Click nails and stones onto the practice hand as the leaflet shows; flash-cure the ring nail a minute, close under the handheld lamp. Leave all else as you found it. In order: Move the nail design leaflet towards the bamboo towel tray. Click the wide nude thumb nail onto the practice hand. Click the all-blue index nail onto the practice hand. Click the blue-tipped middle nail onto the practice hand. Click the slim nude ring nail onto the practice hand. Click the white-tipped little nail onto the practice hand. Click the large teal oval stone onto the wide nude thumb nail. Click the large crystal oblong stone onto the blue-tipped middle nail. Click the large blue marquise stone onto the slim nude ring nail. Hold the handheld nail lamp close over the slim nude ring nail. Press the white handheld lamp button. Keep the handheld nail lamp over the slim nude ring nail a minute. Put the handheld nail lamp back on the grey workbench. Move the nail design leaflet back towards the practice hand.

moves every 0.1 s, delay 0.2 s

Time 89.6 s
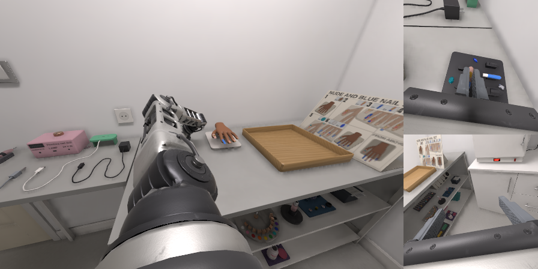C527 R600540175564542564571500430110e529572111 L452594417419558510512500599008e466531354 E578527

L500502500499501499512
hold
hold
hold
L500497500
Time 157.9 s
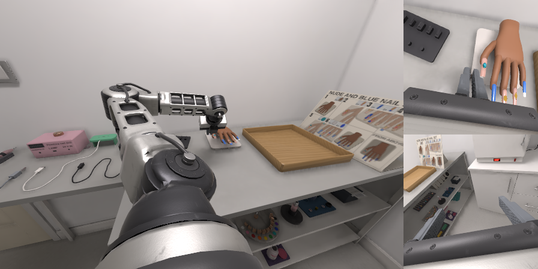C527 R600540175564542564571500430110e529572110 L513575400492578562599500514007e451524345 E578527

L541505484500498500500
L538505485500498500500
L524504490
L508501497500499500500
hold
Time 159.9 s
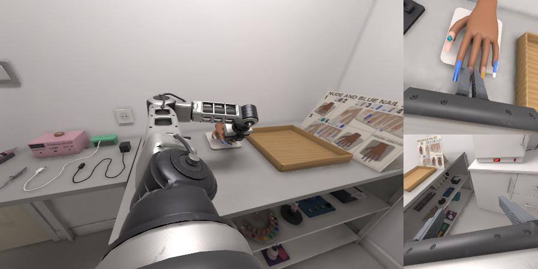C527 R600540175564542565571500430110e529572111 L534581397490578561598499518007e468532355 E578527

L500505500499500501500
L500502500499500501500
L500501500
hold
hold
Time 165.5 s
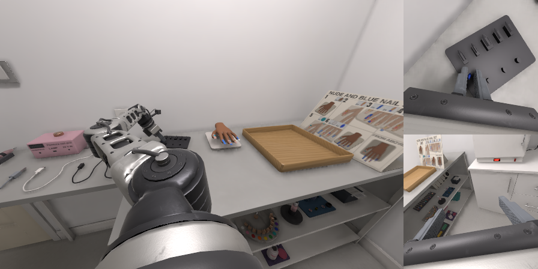C527 R600540175564542564571500430110e528572111 L444596422538587533566500425015e434545332 E578527

L500500500
hold
hold
L500500500500501500485
hold
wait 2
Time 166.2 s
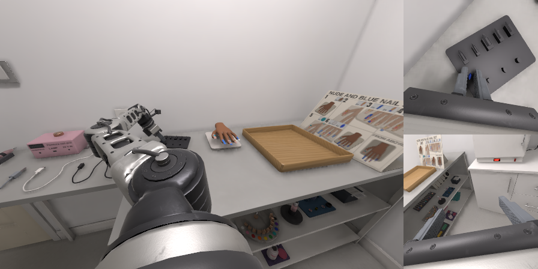C527 R600540175564542564571500430110e528572111 L444596422538587532565500424005e435545333 E578527

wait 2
L500488500
L503477499500499500500
L517476495500495501500
L532482492500490500500
L543486489500487500500
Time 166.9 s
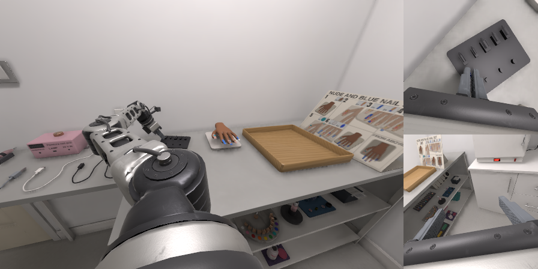C527 R600540175564542564571500430110e528572111 L445589421537587533566500425005e432541331 E578527

L547489487500486499500
L549490487500486499500
L549490487500485499500e501479498
L548490486500485499500e506478504
L548490487500485499500e510478508
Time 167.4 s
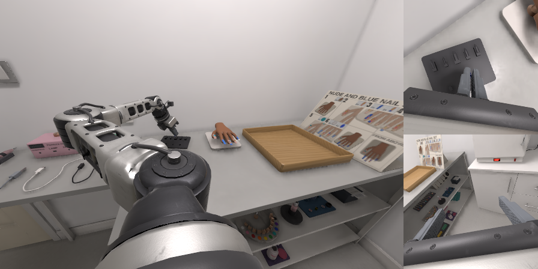C527 R600540175564542564571500430110e529572110 L469582415528587541583500444005e429530325 E578527

L549490487500485500500e515479514
L549491487500485500500
L548491487500485499500
L547492487500486499500
L545496487500486499500
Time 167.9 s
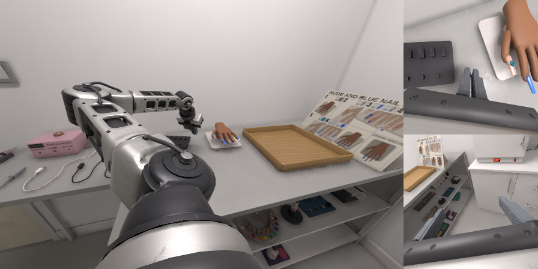C527 R600540175564542564571500430110e529572110 L496577408515586548595501469005e437519333 E578527

L543500488499487499500
L541502489500487500500e531511526
L540504489500487500500
L541504488500488500500
L540504489500488500500
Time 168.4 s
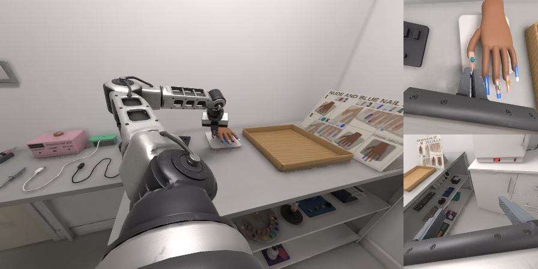C527 R600540175564542564571500430110e529571110 L519575401503586550600500493005e454521347 E578527

L540505489500488500500
L538504489500488500500
L524502493
L508501498500498500500
hold
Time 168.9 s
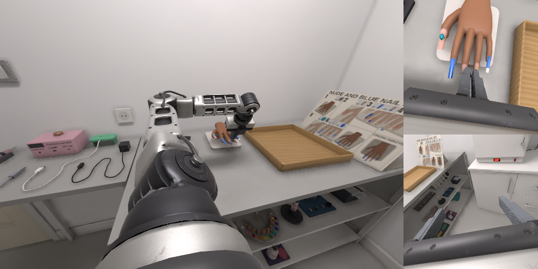C527 R600540175564542564571500430110e529571110 L540578395492587549599500515005e474534356 E578527

L499500500500500499500
hold
hold
L499503509
L497505518
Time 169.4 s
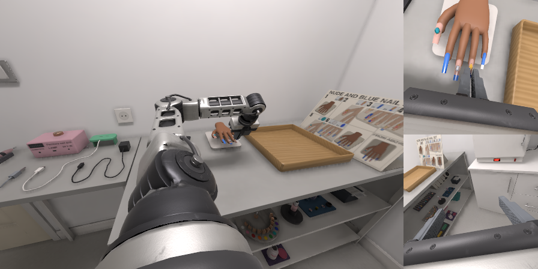C527 R600540175564542564571500430110e529571110 L541577395493587549599499516005e474533356 E578527

L498507514
L499506505
L500506500
L500506500
L500509499499500501500
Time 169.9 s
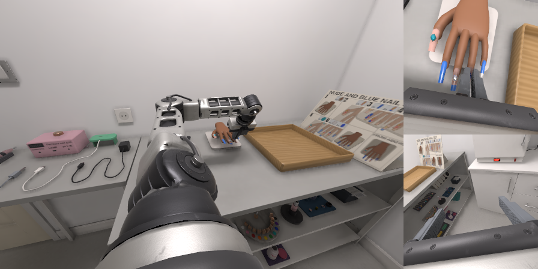C527 R600540175564542564571500430110e529571110 L540580400493587549599499516005e474533356 E578527

L500512499498500501500
L500514499497500501500
L500516499
hold
hold
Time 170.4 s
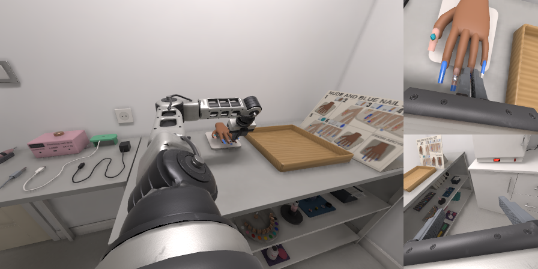C527 R600540175564542565571500430110e529572111 L540581401493586550599499517005e474534357 E578527

L500513499
L500509499498501501500
L500506500499501501500
L500503500
L500502500
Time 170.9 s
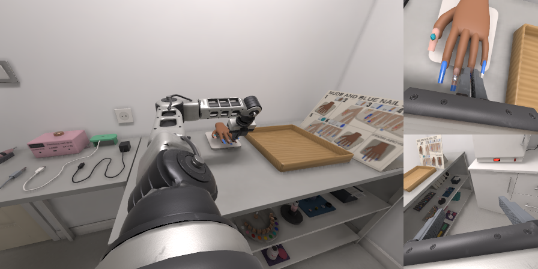C527 R600540175564542564571500430110e529572111 L540580401493586550599499516005e474533356 E578527

hold
hold
L500501500
L500499500
hold
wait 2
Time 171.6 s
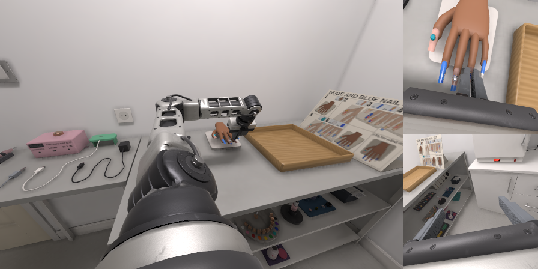C527 R600539175564542564571500430110e529571110 L540580400492587549599500516005e474533356 E578527

L500499500501500500510
L500499500501500500508
hold
hold
L500497499
L500491497
